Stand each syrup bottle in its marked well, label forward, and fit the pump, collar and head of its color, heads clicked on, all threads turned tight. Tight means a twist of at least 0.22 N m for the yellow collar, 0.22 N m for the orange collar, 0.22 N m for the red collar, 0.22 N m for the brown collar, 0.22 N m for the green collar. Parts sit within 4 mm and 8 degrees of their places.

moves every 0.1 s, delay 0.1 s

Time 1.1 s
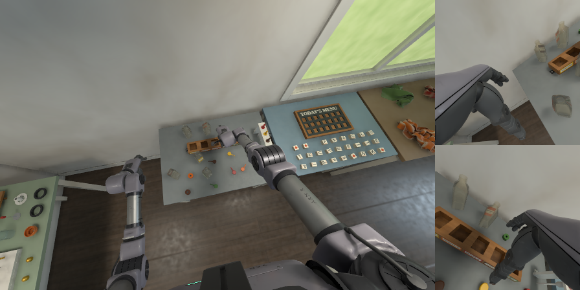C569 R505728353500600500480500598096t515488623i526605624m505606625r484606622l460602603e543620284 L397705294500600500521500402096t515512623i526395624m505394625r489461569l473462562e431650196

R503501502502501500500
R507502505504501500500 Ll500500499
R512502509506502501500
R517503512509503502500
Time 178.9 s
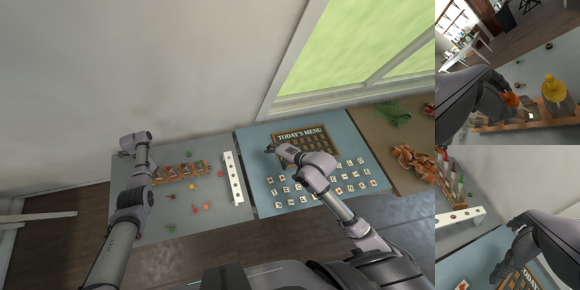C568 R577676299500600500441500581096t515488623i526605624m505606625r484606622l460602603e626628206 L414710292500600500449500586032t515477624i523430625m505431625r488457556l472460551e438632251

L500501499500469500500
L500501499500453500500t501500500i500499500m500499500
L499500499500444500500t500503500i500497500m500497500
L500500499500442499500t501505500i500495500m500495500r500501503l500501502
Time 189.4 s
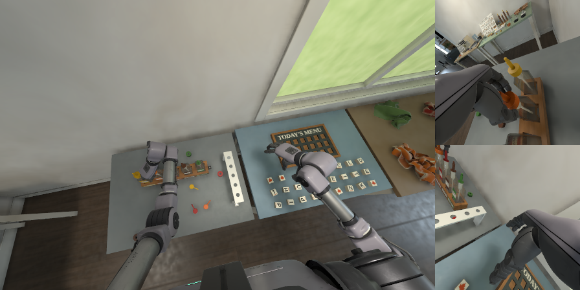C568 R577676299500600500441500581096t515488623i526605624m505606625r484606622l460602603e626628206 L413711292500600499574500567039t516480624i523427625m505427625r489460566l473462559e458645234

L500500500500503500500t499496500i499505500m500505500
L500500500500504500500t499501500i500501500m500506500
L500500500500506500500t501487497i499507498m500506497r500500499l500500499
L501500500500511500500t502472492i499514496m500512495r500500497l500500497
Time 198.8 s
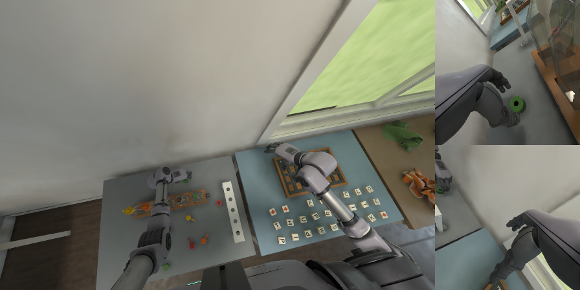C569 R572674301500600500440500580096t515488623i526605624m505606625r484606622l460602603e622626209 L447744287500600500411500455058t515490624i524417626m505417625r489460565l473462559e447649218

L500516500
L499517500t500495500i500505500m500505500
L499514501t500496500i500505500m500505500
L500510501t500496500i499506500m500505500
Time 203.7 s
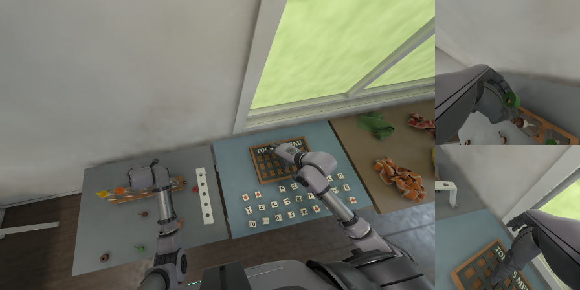C569 R584676296500600500441500581096t515488623i526605624m505606625r484606622l460602603e636628202 L421685282500600500591500458030t515478624i522433626m505433625r488458556l472460551e476653196

B470462500
B476470500
B484480500
B492490500
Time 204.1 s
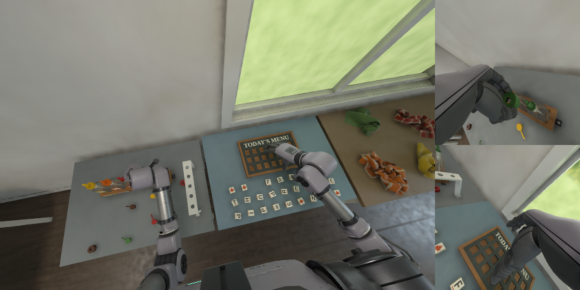C568 R577674301500600500440500580096t515488623i526605624m505606625r484606622l460602603e627626208 L414684286500600500591500458030t515478624i522433626m505433625r488458556l472460551e467651201

hold
hold
hold
hold
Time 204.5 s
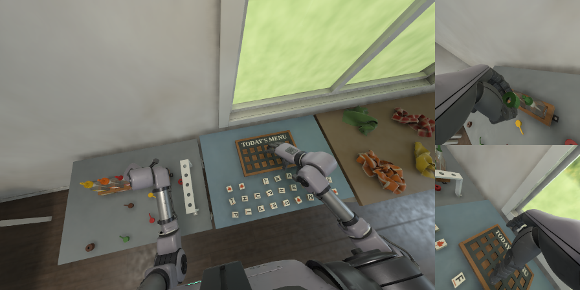C568 R573673300500600500440500580096t515488623i526605624m505606625r484606622l460602603e624626207 L411683284500600500591500459030t515478624i522433626m505433625r488458556l472460551e464651199

hold
hold
L500501501500493500500
L499503503500486500500
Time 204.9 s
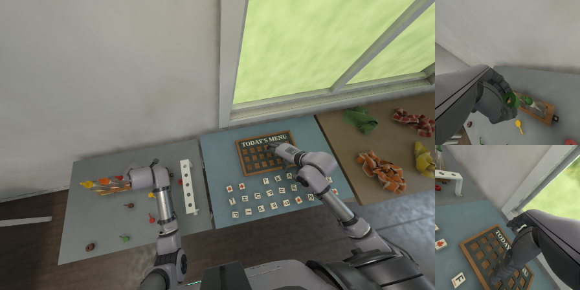C568 R574673299500600500440500580096t515488623i526605624m505606625r484606622l460602603e624626207 L411683284500600500592500461030t515478624i522433626m505433625r488458556l472460551e464651200

L499505506500477500500
L498507506500471500500
L498508507500467500500
L497508507500466500500
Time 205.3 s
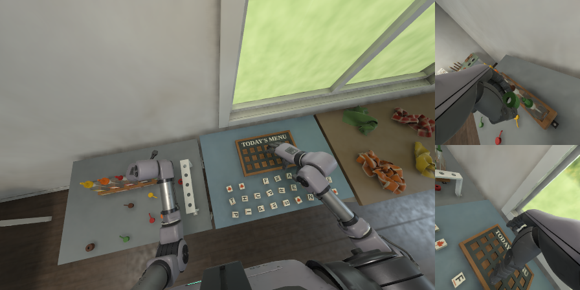C568 R574673299500600500440500580096t515488623i526605624m505606625r484606622l460602603e624626207 L411686286500600500600500498030t515478624i522433626m505433625r488458556l472460551e464650210

L497507507499467500500
L497507506499468500500
L498507507500467500500
L498507507500468500500
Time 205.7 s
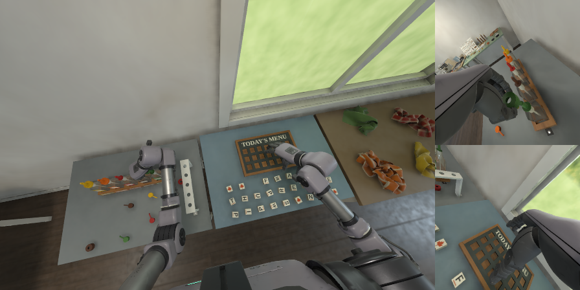C568 R574673299500600500440500580096t515488623i526605624m505606625r484606622l460602603e624626207 L410689289500600500590500544030t515478624i522433626m505433625r488458556l472460551e460647223

L498505505500475500500
L498503503500483500500
L500502501500491500500
hold
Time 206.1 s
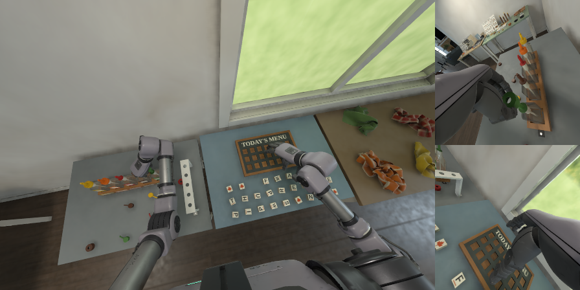C568 R574673299500600500440500580096t515488623i526605624m505606625r484606622l460602603e624626207 L409691290500600500575500567030t515478624i522433626m505433625r488458556l472460551e457644231

hold
hold
L499507499
L498514499
L498516498
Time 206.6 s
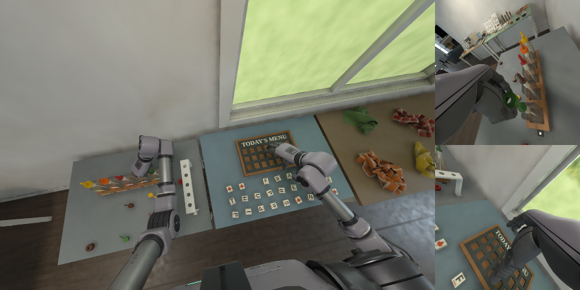C568 R574673299500600500440500580096t515488623i526605624m505606625r484606622l460602603e624626207 L409692290500600500574500567030t515478624i522433626m505433625r488458556l472460551e456644231

L499514500
L500511500
L500510500
L500509500
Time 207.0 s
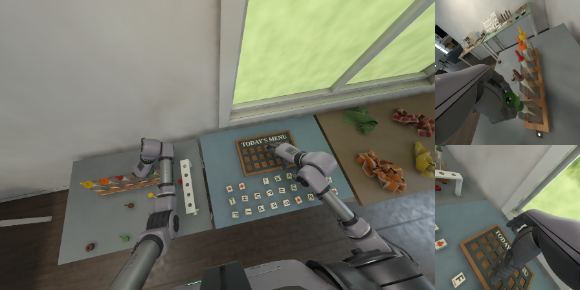C568 R574673299500600500440500580096t515488623i526605624m505606625r484606622l460602603e624626207 L408698290500600500574500567030t515478624i522433626m505433625r488458556l472460551e456644231

L500507500
L500504500
hold
L500500500
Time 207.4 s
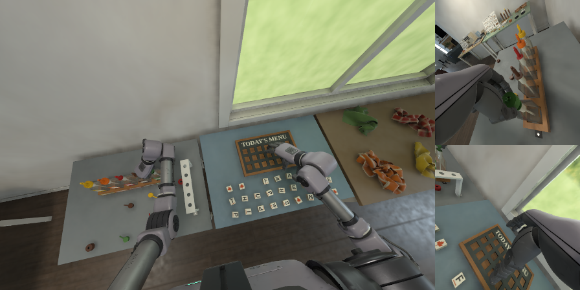C568 R574673299500600500440500580096t515488623i526605624m505606625r484606622l460602603e624626207 L408700290500600500574500567030t515478624i522433626m505433625r488458556l472460551e456644231

hold
L500500500500498500500t503475493i499513496r500499499l500499500
L501502500500491501500t503474492i499514496m500510496
L501504500500480502500
L501509501500464502500t503474492m500511496
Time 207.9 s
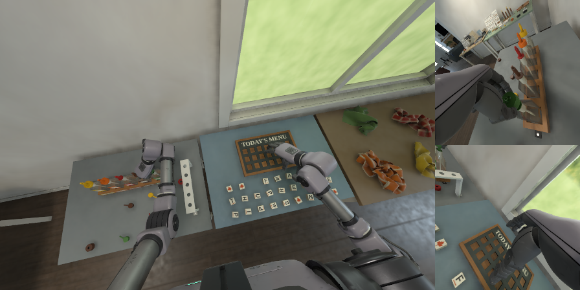C568 R574673299500600500440500580096t515488623i526605624m505606625r484606622l460602603e624626207 L409701290499600500569500573030t515477624i522433626m505433625r488457555l472460551e454642234

L501512501500452501500
L500511500500452500500
L500507500500463500500
L500504499500484499500
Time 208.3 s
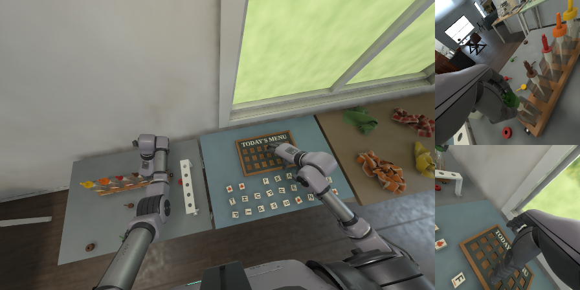C568 R574673300500600500440500580096t515488623i526605624m505606625r484606622l460602603e624626207 L409706290497600500514501599030t515477624i522432626m505433625r488457555l472460551e445634246

L501501500500506499500
L500501499500528499500
L500501500500542500500
L500501500500551500500
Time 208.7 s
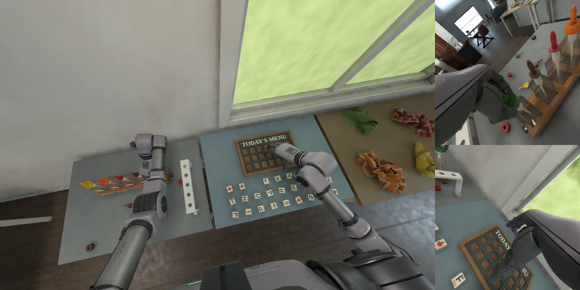C568 R574673299500600500440500580096t515488623i526605624m505606625r484606622l460602603e624626207 L409706290498600500529501596030t515477624i522432626m505433625r488457555l472460551e450638242

L500502500500557501500
L499502500500559501500
L499501500500559500500
L499501500501559500500
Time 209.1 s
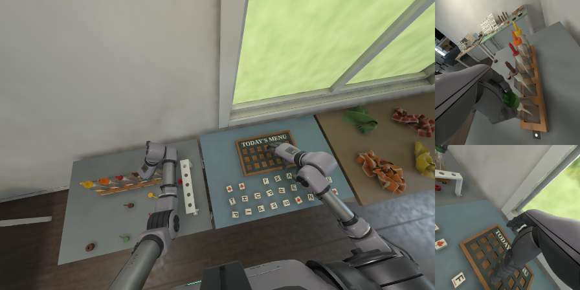C568 R574673299500600500440500580096t515488623i526605624m505606625r484606622l460602603e624626207 L409706290499600501588501547030t515477624i522432626m505433625r488457555l472460551e459647223

L500501500501559500500
L500501500501560501500
L500501501501559501500
L500501501501558500500
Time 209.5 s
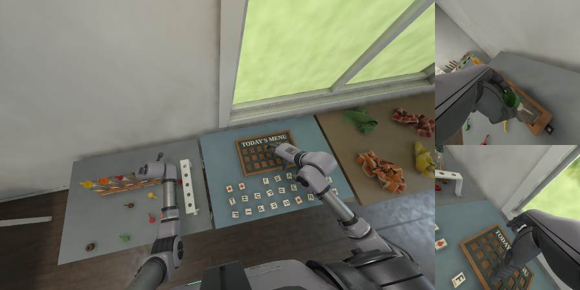C568 R574673299500600500440500580096t515488623i526605624m505606625r484606622l460602603e624626207 L409706290500600501595500467030t515477624i522432626m505433625r488457555l472460551e459651203

L500501500501559500500
L500501500501559500500
L500501501501559499500
L501501501500559499500
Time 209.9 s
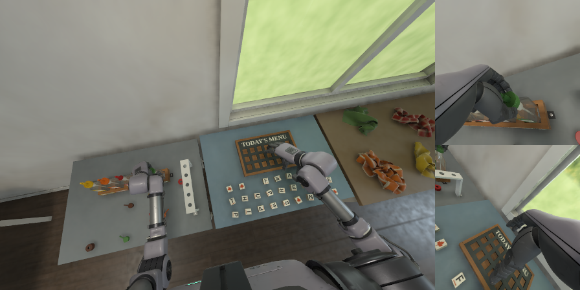C568 R574673299500600500440500580096t515488623i526605624m505606625r484606622l460602603e624626207 L409707291501600501540500408030t515477624i522432626m505433625r488457555l472460551e444651192

L501501501500559499500
L501502500500559499500
L501501500500559499500
L501501500500558498500
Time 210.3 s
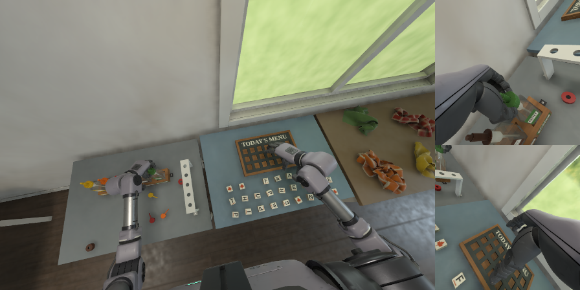C568 R574673299500600500440500580096t515488623i526605624m505606625r484606622l460602603e624626207 L409707291501600499461500408030t516477624i522432626m505433625r488457555l472460551e425646198

L501501500500560498500
L501501499500559499500
L501501499500559499500
L501502499499559499500
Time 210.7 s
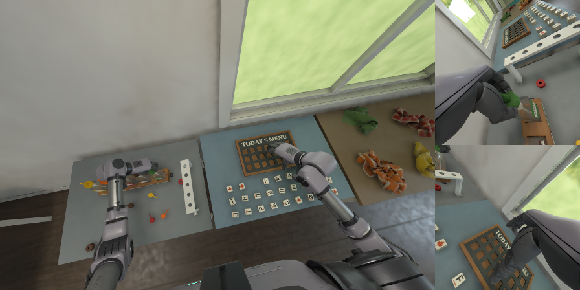C568 R574673299500600500440500580096t515488623i526605624m505606625r484606622l460602603e624626207 L409707291500600499406500467030t516477624i522432626m505433625r488457555l472460551e421641220

L501501499499559500500t501474492i499515495
L501501499499559500500
L501501499499557500500
L501501499499553500500
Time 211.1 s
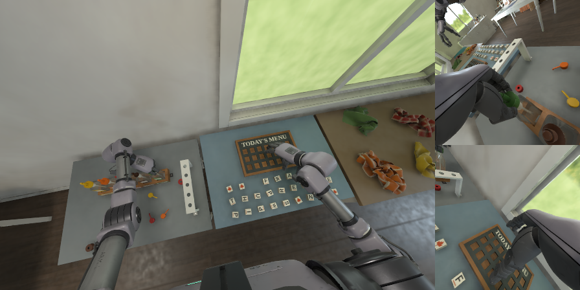C568 R574673299500600500440500580096t515488623i526605624m505606625r484606622l460602603e624626207 L409707290500600499411501546030t515477624i522432626m505433625r488457555l472460551e428631244

L501501499499545501500
L501501499499529501500
L501501499499512501500
hold
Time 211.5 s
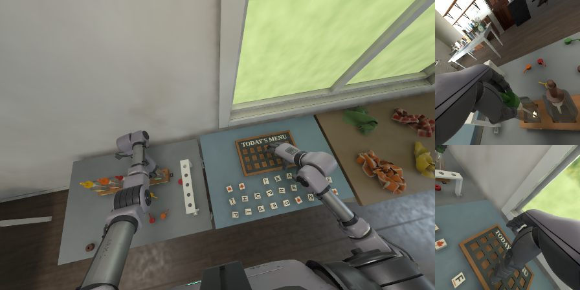C568 R574673299500600500440500580096t515488623i526605624m505606625r484606622l460602603e624626207 L409707290499600499446501584030t515477624i522432625m505433625r488457555l472460551e435628251

hold
Lt501480495i499512497m500508497
L501501499500498500500t500493499i500504499m500503499
L501501500500493500500t500501500i500499500m500499500
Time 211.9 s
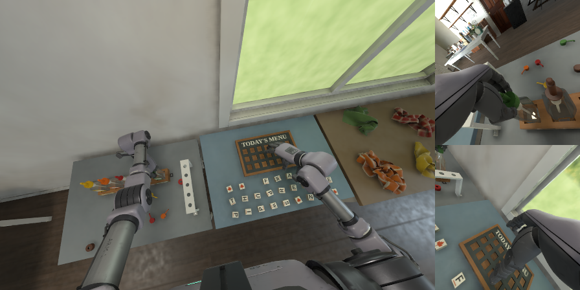C568 R574673299500600500440500580096t515488623i526605624m505606625r484606622l460602603e624626207 L409707290499600498446501584031t514478624i522432626m505433625r488457555l472460551e435628251

L500501500500486500500
L500501500501469499500t501500500i500499500m500499500
L499500500501452499500t501500500i500499500m500499500
L498499500501443500500t500502500i500498500m500497500
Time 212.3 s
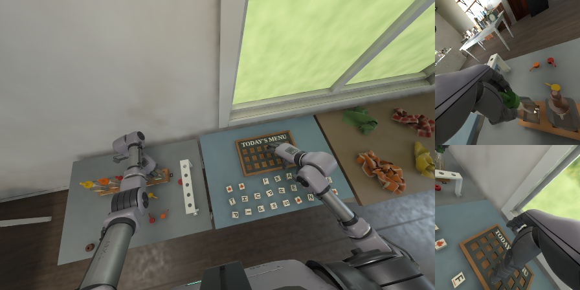C568 R574673299500600500440500580096t515488623i526605624m505606625r484606622l460602603e624626207 L409707290499600499417500556035t514480624i523430626m505431625r488457555l472460551e429631244

L499499500502441500500t501505500i501494500m500494500r500501503l500501502
L500499500502441499500t500503500m500494500r500503506l500501504
L500499499502441499500t500501500i500497500m500496500r500502507l500501504
L500499500501439499500t500499500m500499500r500502506l500501505
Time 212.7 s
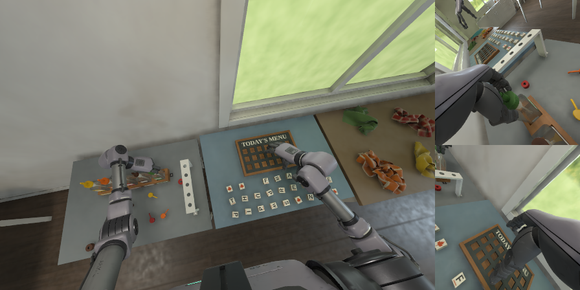C568 R574673300500600500440500580096t515488623i526605624m505606625r484606622l460602603e624626207 L409707290499600499403499477044t515483624i523424626m505424625r489459561l472461555e421641219

L501500499501441499500r500500505
L500500500501440499500t500499500r500500503l500501503
L500500500502442500500l500501502
L500500501502441500500
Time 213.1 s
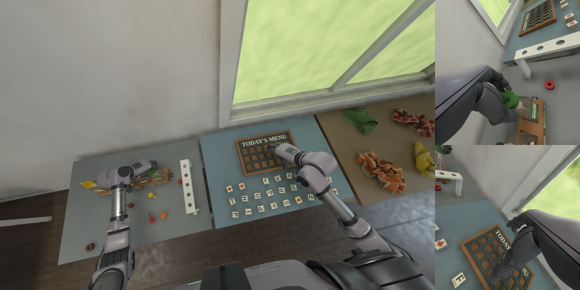C568 R574673299500600500440500580096t515488623i526605624m505606625r484606622l460602603e624626207 L409707290500600499452499412043t515482624i523424626m505425625r489460565l473462559e425646197

L501500501501441501500
L500499501501440501500
L501499500501440501500
L501499500501440501500
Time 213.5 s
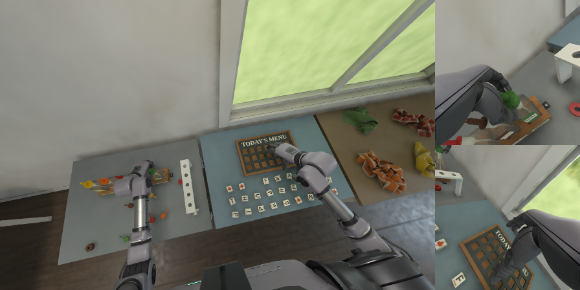C568 R574673299500600500440500580096t515488623i526605624m505606625r484606622l460602603e624626207 L409707290501600500532499405043t515482624i523424626m505425625r489460566l473462559e444651192

L500499501500441501500
L500499502500441502500
L500500501499441502500
L501499501499441501500
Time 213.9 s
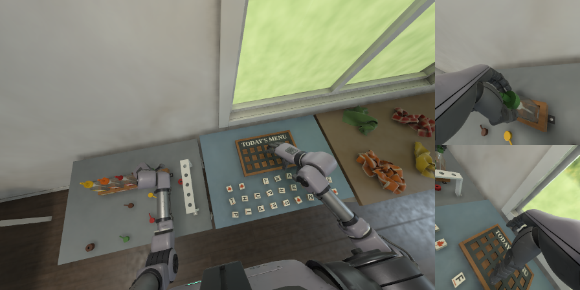C568 R574673299500600500440500580096t515488623i526605624m505606625r484606622l460602603e624626207 L409707290501600500591499459043t515482624i523424626m505425625r489460566l473462559e459651203

L500499501500440501500
L499499501499441501500
L499499501499441501500
L500498501499446501500
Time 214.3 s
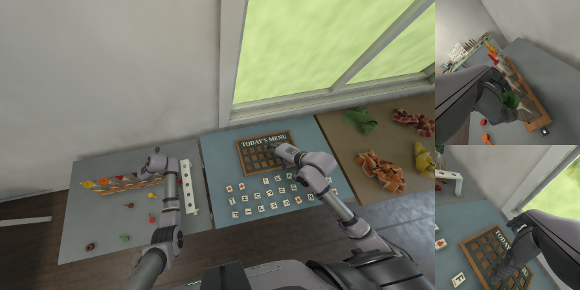C568 R574673299500600500440500580096t515488623i526605624m505606625r484606622l460602603e624626207 L409707290501600501592499540043t515482624i523424626m505425625r489460566l473462559e458647223

L500498500499455501500
L500499499498472500500
L499499500499489500500
hold
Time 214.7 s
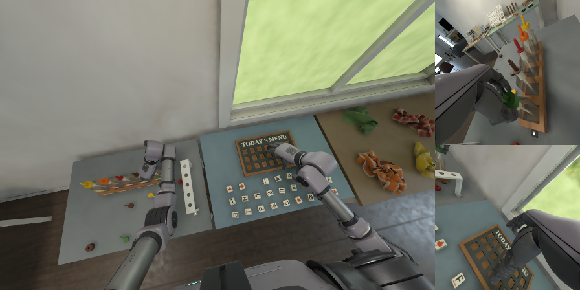C568 R574673299500600500440500580096t515488623i526605624m505606625r484606622l460602603e624626207 L409707290500600500567500574043t515482624i523424626m505425625r489460566l473462559e454642234

hold
L500499500t500498500i500503500m500502500
L501499500499501500500t500495500i499506500m500505500
L501500500500502500500i499506500m500505500
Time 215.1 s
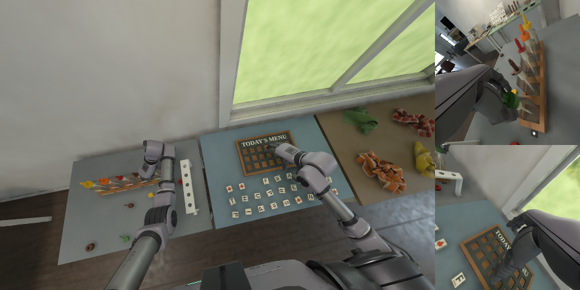C568 R574673299500600500440500580096t515488623i526605624m505606625r484606622l460602603e624626207 L409707290500600500567500574038t515480624i523427626m505427625r489460566l473462559e454642235

L501500501500503500500t500496500i499506500m500505500
L500500500500504500500t500501500i500502500m500505500
L500500500500506500500m500505500
L500500500500512500500t500495499i500505499m500501499
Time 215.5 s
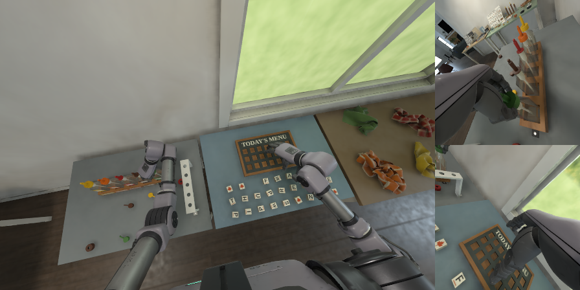C568 R574673299500600500440500580096t515488623i526605624m505606625r484606622l460602603e624626207 L409707290500600500571500570034t515480625i523430626m505432626r489460566l473462559e455643233

L501500500500519500500t501484497i499509498m500504498r500500498l500500498
L501501500500534500500t502479495i499511497m500506497r500500497
L500501500500549500500t501481495i499512497m500507497l500500497
L500501499500556500500t501479494i499513496m500508497r500500497
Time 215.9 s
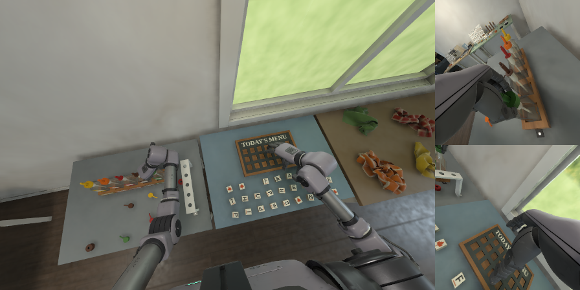C568 R574673299500600500440500580096t515488623i526605624m505606625r484606622l460602603e624626207 L409707290500600499595500532030t515476624i522431626m505433625r489460563l473462557e459647222

L500501500501558500500t502477494i499515496m500509497r500500497l500500498
L500500500501560500500t502475493i499516496m500511497l500500498
L501500499501559500500r500499497l500500498
L501501500501558500500l500499498
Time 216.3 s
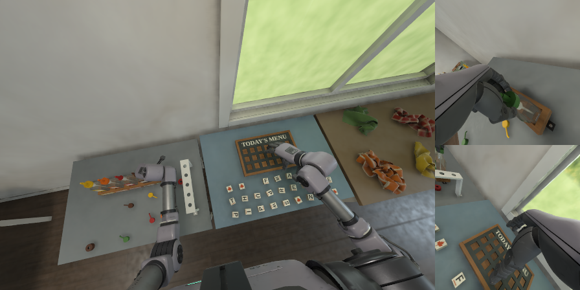C568 R574673299500600500440500580096t515488623i526605624m505606625r484606622l460602603e624626207 L409707290500600499588500453030t514476624i522431626m505433625r489459560l473462555e459651202

L500501500500559499500m500510496r500499497l500499498
L500501499500559499500
L500501499500559499500r500499498l500499498
L500501499500559499500
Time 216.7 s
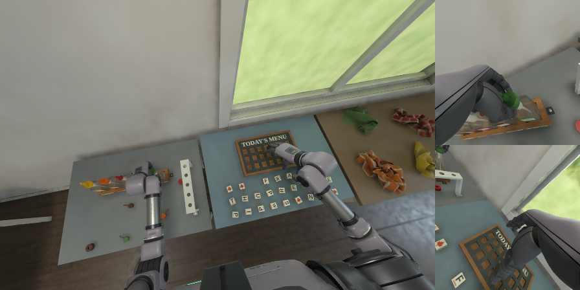C568 R574673299500600500440500580096t515488623i526605624m505606625r484606622l460602603e624626207 L409707290499600499525500403030t514476624i522431626m505433625r488458557l473461552e444651192

L500501500500559499500
L501501500500559498500
L501501499500559498500
L500500499499559498500
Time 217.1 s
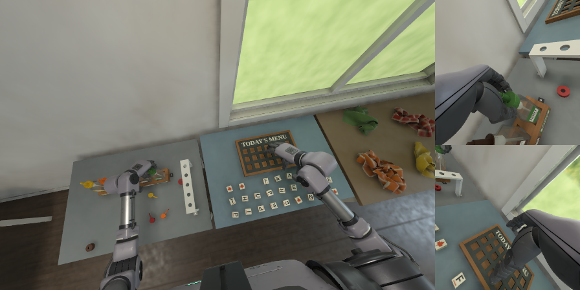C568 R574673299500600500440500580096t515488623i526605624m505606625r484606622l460602603e624626207 L409707290499600500446500416030t514476624i522431626m505433625r488458556l472461551e425646198

L500501499499559499500
L500501500499559499500
L500500499499559499500t504475492r500499500l500499499
L501500499499559499500
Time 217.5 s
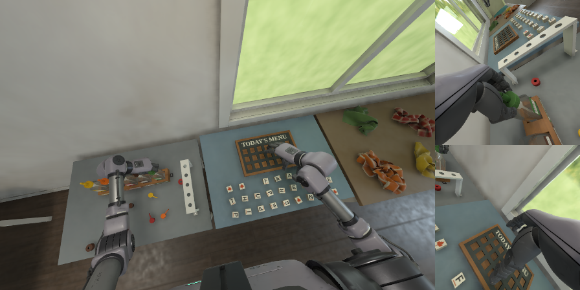C568 R574673299500600500440500580096t515488623i526605624m505606625r484606622l460602603e624626207 L409708290499600501401500484030t514476624i522431626m505433625r488457556l472460551e421641221

L501500499498558500500
L501500499498558500500
L501500499498558500500
L500500499499554500500
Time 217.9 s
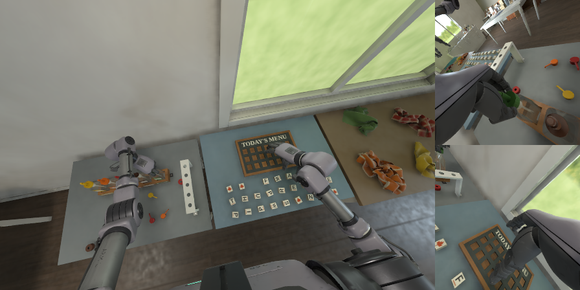C568 R574673299500600500440500580096t515488623i526605624m505606625r484606622l460602603e624626207 L409708290501600501420500560030t515476624i522431626m505433625r488457556l472460550e429631244

L501500499499546501500
L500500499499528501500
L500500500499512501500
hold
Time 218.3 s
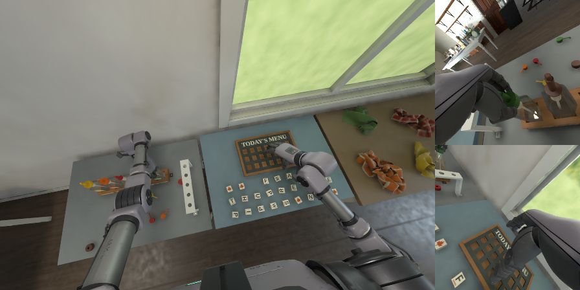C568 R574673299500600500440500580096t515488623i526605624m505606625r484606622l460602603e624626207 L409708290501600500453500588030t515476624i522431626m505433625r488457556l472460550e435628251

hold
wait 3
L499500499
hold
hold
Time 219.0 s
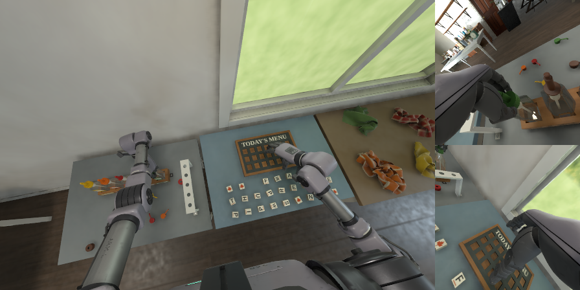C568 R574673299500600500440500580096t515488623i526605624m505606625r484606622l460602603e624626207 L409708290500600500453500588030t515476624i522431626m505433625r488457556l472460550e435628251

hold
L500500500500499500500t501487497i499508498m500505498
L500500500500498500500t500501500i500501500m500501500
L500500500500493500500i500499500m500499500
L500500500500486500500
L500500500500469500500t500499500i500499500m500499500
